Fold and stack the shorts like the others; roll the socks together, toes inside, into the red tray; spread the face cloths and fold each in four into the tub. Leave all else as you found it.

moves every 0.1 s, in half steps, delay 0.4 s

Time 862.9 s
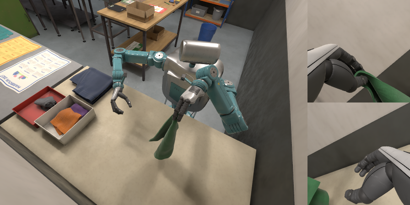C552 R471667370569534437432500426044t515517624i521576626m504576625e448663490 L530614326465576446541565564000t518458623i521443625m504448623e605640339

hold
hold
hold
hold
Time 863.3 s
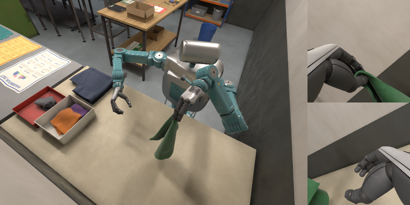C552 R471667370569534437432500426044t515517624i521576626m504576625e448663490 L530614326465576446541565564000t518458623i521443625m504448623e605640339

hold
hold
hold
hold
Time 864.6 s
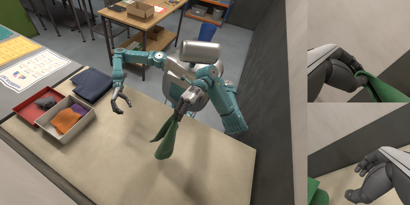C552 R471667370569534437432500426044t515517624i521576626m504576625e448663490 L530614326465576446541565564000t518458623i521443625m504448623e605640339

R502500494499498501500
R503500487499494501500i500501500m500501500
R505500473500488500500
R508500461500482500500t500499500
R511500451500478500500i500501500
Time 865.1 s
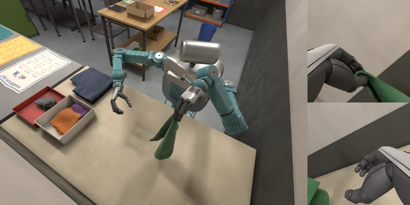C552 R472667370569534437433500426044t515517624i521576626m504576625e447663490 L530614326465576446541565564000t518458623i521443625m504448623e605640339

R514500445501474501500t500498500i500501500m500501500
R518500444501472501500
R521500444499472501500i500502500m500502500
R522500445499472501500t500499500e515514414
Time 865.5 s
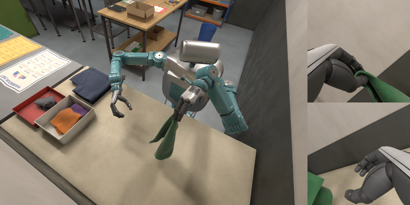C552 R473667364575535444440500420045t515517624i521577626m504577625e447665483 L530614326465576446541565564000t518458623i521443625m504448623e605640339

R525500445499472501500t500499500e520506411
R528498447500474503500
R531500450500478503500t500499500i500501500
R533500451501480501500
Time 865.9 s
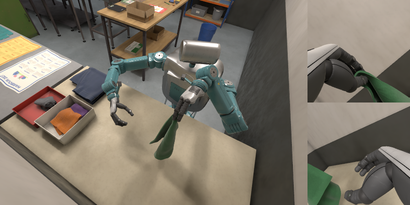C552 R478667353585535461458500409048t515515624i521578626m504579625e447670466 L530614326465576446541565564000t518458623i521443625m504448623e605640339

R533500451500482500500t500499500m500501500
R534498453499484501500
R535498454500484503500
R536498460500484503500
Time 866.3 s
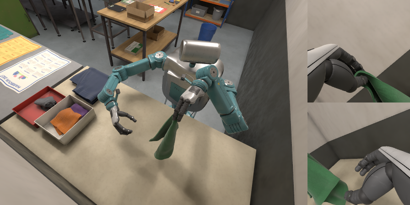C552 R484667342591536478476500403050t515515624i521579626m504579625e452671448 L530614326465576446541565564000t518458623i521443625m504448623e605640339

R532500467501486501500
R523500477500492500500
R512500487500496500500
R505498494
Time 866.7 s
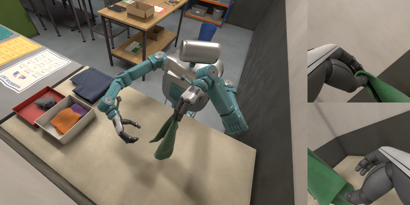C552 R492666332592537491491499400051t515514624i521580626m504580625e463668429 L530614326465576446541565564000t518458623i521443625m504448623e605640339

hold
R500500500499500501500
hold
hold
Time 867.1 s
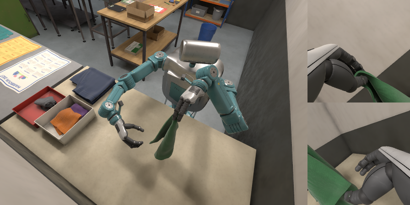C552 R496666329593537496495500400051t515514624i521580626m504580625e467666423 L530614326465576446541565564000t518458623i521443625m504448623e605640339

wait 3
R513506498501500499500m500499500
R524510497t500502500i500498500m500498500
R534514495t500506500i500496500
R537514495t500502500i500498500m500498500
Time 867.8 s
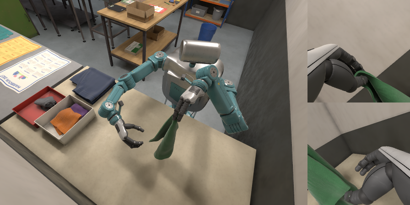C552 R496666329593538495495499400051t515514624i521580626m504580625e467666423 L530614326465576446541565564000t518458623i521443625m504448623e605640339

R539518495t500504500i500497500m500498500
R539516495t501509499i500494499m500496499e500508500
R537516495t500501500i500499500m500499500
R532514497t500506499i500495499m500497499
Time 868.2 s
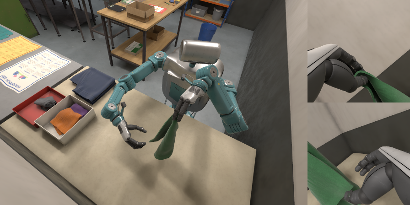C552 R501668328593537496495500400046t515517624i521577626m504578625e468669424 L530614326465576446541565564000t518458623i521443625m504448623e605640339

R527512497t500499500i500499500m500499500
R518508497t500503500i500498500
R510504498t501509498i500494499m500497500
Rt500499500i500501500m500501500
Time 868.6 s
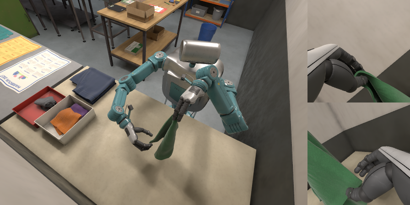C552 R508671327593537496495500400037t516522624i521573625m504576625e468671424 L530614326465576446541565564000t518458623i521443625m504448623e605640339

Rt500496501m500499501
Rt499496502i500501501m500498501
Rt500500501i500499500m500500501
Rt500509498i500494499m500498499
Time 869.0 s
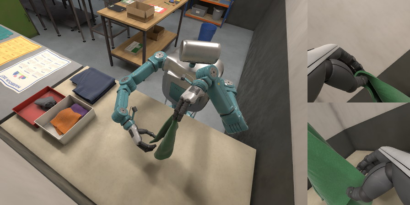C552 R512673326593537496495500400033t516525624i521571625m504574625e468672423 L530614326465576446541565564000t518458623i521443625m504448623e605640339

Rt500503499i500499500m500499499
Rt500502500i500499501m500496500
Ri500499501m500496501
Rm500496500
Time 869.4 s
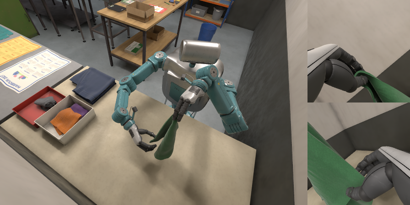C552 R512673327593537496495500400034t515523625i521571625m504573626e469672423 L530614326465576446541565564000t518458623i521443625m504448623e605640339

Rt500502500i500497500m500499500
Rt500508498i500494499m500498499
Rt500503500i500497500m500496500
Rt500505499i500496499m500497500
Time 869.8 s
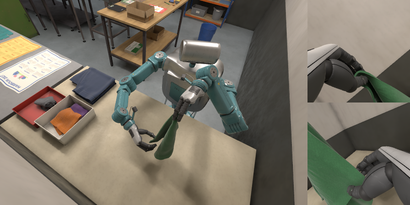C552 R512673327593537496495500400028t515527624i521569626m504570625e468672423 L530614326465576446541565564000t518458623i521443625m504448623e605640339

Rt500498501i500500501m500499500
Rt500499500i500499500
Rt500506499i500495499m500498499
Rt500502501i500497500m500496501
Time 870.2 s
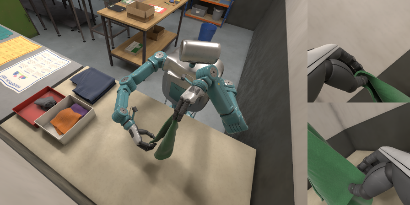C552 R512673327593537496495500400019t515531624i521564625m504566625e468672423 L530614326465576446541565564000t518458623i521443625m504448623e605640339

Rm500496500
Rt500499500i500499500m500500501
Rt500499500i500501500m500498500
Rt500503500i500497500m500497500
Rt500502500i500499500m500499500
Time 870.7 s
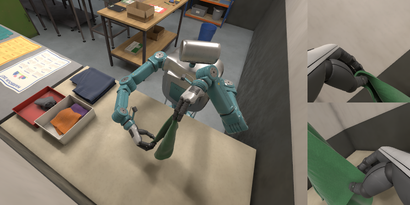C552 R512673327593537496495500400013t515533624i521560625m504562625e468672423 L530614326465576446541565564000t518458623i521443625m504448623e605640339

Rt501509497i500494498m500498498
Rt500501500i500499500m500499500
Rt500507498i500495499m500496499
Rt501512496i499492497m500495499
Rt502518493i499488495m500494497
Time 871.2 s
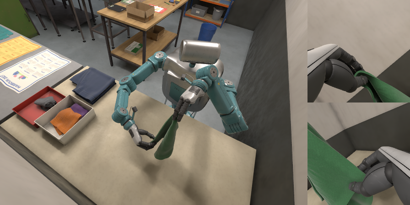C552 R512673327593537496495500400008t516536624i521558625m504560625e468672423 L530614326465576446541565564000t518458623i521443625m504448623e605640339

Rm500495498
hold
hold
hold
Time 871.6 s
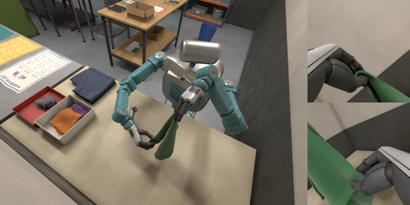C552 R512673327593537496495500400001t516540623i521555624m504556624e468672423 L530614326465576446541565564000t518458623i521443625m504448623e605640339

Rt502516494i499488496
hold
Rm500498499
Rt502517493i500487495m500497499
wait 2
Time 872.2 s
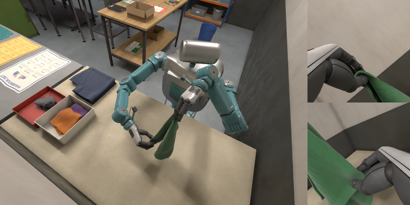C552 R512673327593537496495500400000t515541623i520556625m504554623e468672423 L530614326465576446541565564000t518458623i521443625m504448623e605640339

hold
hold
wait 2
R499498504502502507500 L503500500504502501500
R498496509502504513500 L506500502507504504500
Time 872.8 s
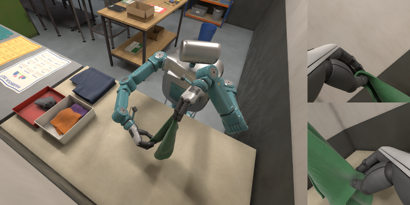C552 R512673327593537496495500400000t516541623i521555625m504554623e468672423 L530614326465576446541565564000t517458623i521443625m504448623e605640339

R495492512501504514500 L509500502507504504500
R494494516501504514500m501497499 L509500502507504504500
R493492517501504514500 L509502502507506504500
R491490519502504515500 L512502505506506505500
R493488520502504515500 L512502505506506505500
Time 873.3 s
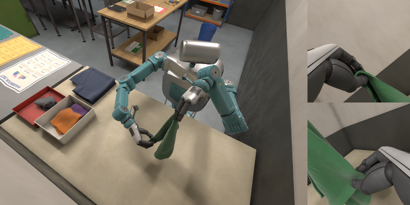C552 R512673328590542494494500400000t516541623i521555625m504554623e467671425 L531614326463577449541563565000t517458623i521443625m504448623e606641338

R493488523502504513500 L512502505507506504500
R490488523502504513500 L513504506507504504500
R489488525501504514500 L513506506509504505500
R490486526501504514500 L514506505509506505500
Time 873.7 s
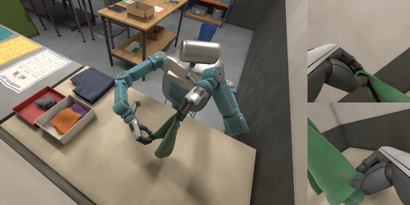C552 R510671331585552492490501400000t516541623i521555625m505553623e463667428 L533614327458578454542561567000t517458623i521443625m504448622e608642338

R490484529501506514500 L515506508507506504500
R489482530501506517500e480462528 L516508509507506504500
R491482532500504521500 L516510509507506504500
R491482532500504524500 L516510509507504504500
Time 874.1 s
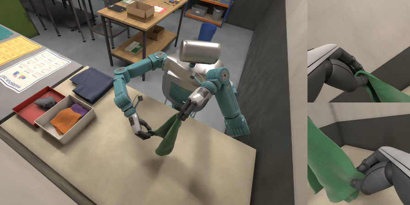C552 R508669336579560490487500401000t516541623i521555625m505553624e459662433 L535615329454579461542559569000t517458623i521443625m504448622e610645337

R491480532501506523500 L516510509507504504500e518510497
R491480535501506523500 L515512510507506504500
R494480534500504521500 L515512510507506504500
R492482533500504521500 L513516509507506504500e520516496
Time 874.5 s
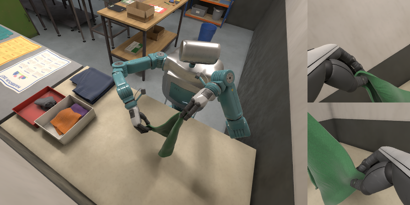C552 R505666343570571487483499401000t516541623i521555625m505554624e455655439 L539617331450580467544557570000t517458623i521443625m504448622e612648336

R492480533501506523500 L513516509506504505500e527512497
R494478534500506524500 L513516512507506504500e530512497
R494476534500506524500 L515516513509506505500e528514498
R494480534501506523500 L512520513509506505500e525518498
